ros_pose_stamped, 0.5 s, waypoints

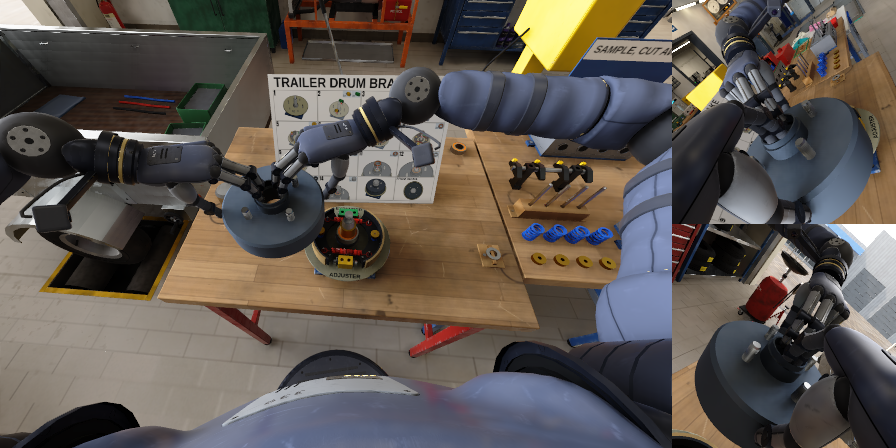R 417 8 1071, -5 40 -91, -10 91 41, 65, tips 15 6 125, 22 86 126, 9 87 126, -10 43 56, -22 42 51. L 403 122 1073, 4 -40 -92, -11 91 -40, 65, tips 13 -6 125, 23 -86 125, 8 -86 125, -10 -42 56, -22 -42 51. Base. Head -7 56. Camera 124 -8 1400, 55 -7 -83, -13 -99 0
right_pose: {position: {x: 0.4173, y: 0.0083, z: 1.0707}, orientation: {x: 0.055, y: -0.977, z: -0.207, w: 0.014}}
right_gripper: {position: 0.0649}
right_thumb: {thumb_x: 0.0147, thumb_y: 0.0062, thumb_z: 0.1247}
right_index: {index_x: 0.0219, index_y: 0.0855, index_z: 0.1256}
right_middle: {middle_x: 0.0087, middle_y: 0.0866, middle_z: 0.1259}
right_ring: {ring_x: -0.0104, ring_y: 0.0433, ring_z: 0.0560}
right_little: {little_x: -0.0221, little_y: 0.0418, little_z: 0.0505}
left_pose: {position: {x: 0.4034, y: 0.1220, z: 1.0727}, orientation: {x: -0.058, y: 0.977, z: -0.203, w: 0.009}}
left_gripper: {position: 0.0648}
left_thumb: {thumb_x: 0.0126, thumb_y: -0.0059, thumb_z: 0.1250}
left_index: {index_x: 0.0229, index_y: -0.0859, index_z: 0.1255}
left_middle: {middle_x: 0.0083, middle_y: -0.0856, middle_z: 0.1255}
left_ring: {ring_x: -0.0104, ring_y: -0.0421, ring_z: 0.0560}
left_little: {little_x: -0.0222, little_y: -0.0423, little_z: 0.0509}
base: {forward: 0.0000, left: 0.0000, turn_left: 0.000}
head: {pan: -0.126, tilt: 0.978}

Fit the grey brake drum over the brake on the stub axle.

right_pose: {position: {x: 0.4045, y: -0.1271, z: 1.0897}, orientation: {x: 0.041, y: -0.974, z: -0.225, w: 0.009}}
right_gripper: {position: 0.0504}
right_thumb: {thumb_x: 0.0216, thumb_y: 0.0729, thumb_z: 0.0967}
right_index: {index_x: 0.0214, index_y: 0.0536, index_z: 0.1196}
right_middle: {middle_x: 0.0050, middle_y: 0.0532, middle_z: 0.1142}
right_ring: {ring_x: -0.0107, ring_y: 0.0428, ring_z: 0.0557}
right_little: {little_x: -0.0217, little_y: 0.0418, little_z: 0.0504}
left_pose: {position: {x: 0.3961, y: -0.0115, z: 1.0941}, orientation: {x: -0.039, y: 0.973, z: -0.226, w: 0.010}}
left_gripper: {position: 0.0505}
left_thumb: {thumb_x: 0.0222, thumb_y: -0.0719, thumb_z: 0.0978}
left_index: {index_x: 0.0216, index_y: -0.0538, index_z: 0.1192}
left_middle: {middle_x: 0.0053, middle_y: -0.0541, middle_z: 0.1149}
left_ring: {ring_x: -0.0106, ring_y: -0.0423, ring_z: 0.0558}
left_little: {little_x: -0.0218, little_y: -0.0423, little_z: 0.0507}
base: {forward: -0.0001, left: 0.0000, turn_left: 0.000}
head: {pan: -0.125, tilt: 0.978}
